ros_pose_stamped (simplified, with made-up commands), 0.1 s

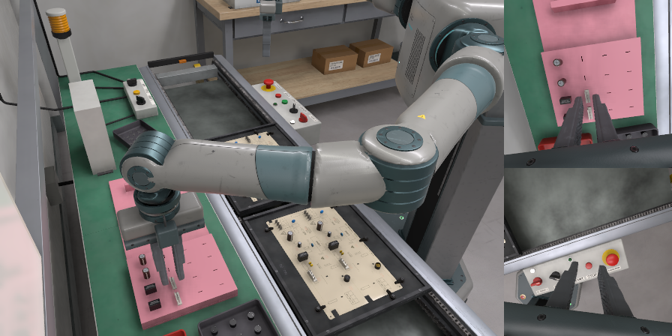R 516 -257 152, 0 0 -100, 2 -100 0, 36. L 659 588 57, 0 0 -100, -89 -45 0, 18. Base. Camera 491 1034 662, 4 -79 -62, -100 -6 1
right_pose: {position: {x: 0.5157, y: -0.2568, z: 0.1519}, orientation: {x: -1.000, y: -0.010, z: 0.000, w: 0.000}}
right_gripper: {position: 0.0360}
left_pose: {position: {x: 0.6590, y: 0.5880, z: 0.0572}, orientation: {x: 0.852, y: -0.523, z: 0.001, w: 0.001}}
left_gripper: {position: 0.0180}
base: {forward: 0.0000, left: 0.0000, turn_left: 0.000}

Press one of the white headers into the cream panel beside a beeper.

right_pose: {position: {x: 0.5160, y: -0.2566, z: 0.1518}, orientation: {x: -1.000, y: -0.010, z: 0.000, w: 0.001}}
left_pose: {position: {x: 0.6593, y: 0.5866, z: 0.0576}, orientation: {x: 0.852, y: -0.523, z: 0.001, w: 0.000}}
base: {forward: -0.0001, left: 0.0000, turn_left: 0.000}
